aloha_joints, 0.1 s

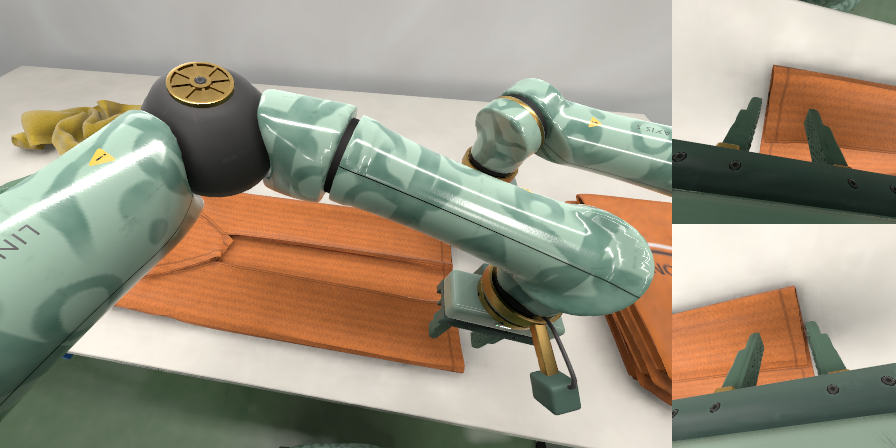R joints 94 48 -85 110 -127 102 41, 498 -193 842, 1 10 -99, -19 -98 -10, 48. L joints 110 -24 -101 87 127 -98 128, 318 -165 841, 2 9 -100, 20 97 9, 48. Torso joints 211. Base. Head 0 52. Camera 199 0 1237, 62 0 -79, 0 -100 0
[1.924, -0.413, -1.767, 1.520, 2.223, -1.717, 2.227, 0.44, 1.645, 0.840, -1.479, 1.926, -2.209, 1.788, 0.719, 0.43, 0.211, 0.000, 0.000, 0.000, -0.001, 0.908]

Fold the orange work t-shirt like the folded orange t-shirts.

[1.855, -0.411, -1.787, 1.514, 2.163, -1.722, 2.233, 0.44, 1.603, 0.839, -1.490, 1.918, -2.230, 1.748, 0.730, 0.43, 0.212, 0.000, 0.000, 0.000, -0.003, 0.908]
